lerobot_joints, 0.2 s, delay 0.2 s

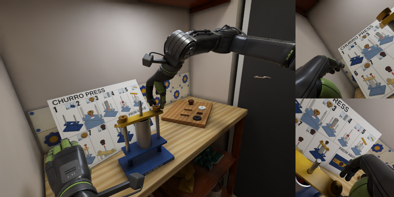R joints 106 12 -92 103 69 -94 100, 468 22 218, 0 0 -100, 98 -17 0, 34, tips 13 21 124, 24 71 125, 6 71 125, -10 40 66, -21 39 59. L joints -1 15 23 120 54 -43 -30, 510 318 131, 76 -14 -64, -63 11 -77, 96, tips 15 12 123, 21 -106 124, 4 -106 125, -13 -107 122, -28 -104 102. Torso joints 397. Base. Camera 143 384 407, 68 -66 -32, -72 -69 -9
{"right_j1.pos": 106.0, "right_j2.pos": 12.2, "right_j3.pos": -92.5, "right_j4.pos": 103.1, "right_j5.pos": 69.0, "right_j6.pos": -94.2, "right_j7.pos": 99.6, "right_grip.pos": 36, "right_thumb_x.pos": 12.9, "right_thumb_y.pos": 21.3, "right_thumb_z.pos": 124.5, "right_index_x.pos": 23.7, "right_index_y.pos": 70.6, "right_index_z.pos": 125.1, "right_middle_x.pos": 6.2, "right_middle_y.pos": 70.8, "right_middle_z.pos": 125.0, "right_ring_x.pos": -9.9, "right_ring_y.pos": 40.3, "right_ring_z.pos": 66.2, "right_little_x.pos": -21.2, "right_little_y.pos": 39.1, "right_little_z.pos": 59.4, "left_j1.pos": -1.0, "left_j2.pos": 14.6, "left_j3.pos": 22.7, "left_j4.pos": 119.9, "left_j5.pos": 53.7, "left_j6.pos": -42.9, "left_j7.pos": -29.9, "left_grip.pos": 100, "left_thumb_x.pos": 15.1, "left_thumb_y.pos": 12.0, "left_thumb_z.pos": 123.1, "left_index_x.pos": 21.1, "left_index_y.pos": -105.7, "left_index_z.pos": 124.2, "left_middle_x.pos": 4.0, "left_middle_y.pos": -106.2, "left_middle_z.pos": 125.3, "left_ring_x.pos": -12.5, "left_ring_y.pos": -106.9, "left_ring_z.pos": 121.6, "left_little_x.pos": -28.1, "left_little_y.pos": -104.4, "left_little_z.pos": 102.2, "t1.pos": 397.4, "forward.pos": 0.0, "left.pos": 0.0, "turn_left.pos": 0.0}

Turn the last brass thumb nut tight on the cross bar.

{"right_j1.pos": 105.5, "right_j2.pos": 6.7, "right_j3.pos": -91.7, "right_j4.pos": 99.5, "right_j5.pos": 68.8, "right_j6.pos": -95.4, "right_j7.pos": 101.4, "right_grip.pos": 35, "right_thumb_x.pos": 15.4, "right_thumb_y.pos": 22.6, "right_thumb_z.pos": 124.5, "right_index_x.pos": 23.8, "right_index_y.pos": 70.8, "right_index_z.pos": 125.6, "right_middle_x.pos": 6.1, "right_middle_y.pos": 71.1, "right_middle_z.pos": 124.7, "right_ring_x.pos": -10.0, "right_ring_y.pos": 40.2, "right_ring_z.pos": 65.3, "right_little_x.pos": -21.0, "right_little_y.pos": 39.0, "right_little_z.pos": 59.5, "left_j1.pos": -0.9, "left_j2.pos": 14.5, "left_j3.pos": 22.6, "left_j4.pos": 120.1, "left_j5.pos": 53.5, "left_j6.pos": -42.9, "left_j7.pos": -29.8, "left_grip.pos": 100, "left_thumb_x.pos": 15.1, "left_thumb_y.pos": 12.0, "left_thumb_z.pos": 123.1, "left_index_x.pos": 21.1, "left_index_y.pos": -105.7, "left_index_z.pos": 124.2, "left_middle_x.pos": 4.0, "left_middle_y.pos": -106.2, "left_middle_z.pos": 125.3, "left_ring_x.pos": -12.5, "left_ring_y.pos": -106.9, "left_ring_z.pos": 121.5, "left_little_x.pos": -28.1, "left_little_y.pos": -104.4, "left_little_z.pos": 102.2, "t1.pos": 397.4, "forward.pos": 0.1, "left.pos": 0.2, "turn_left.pos": 0.0}
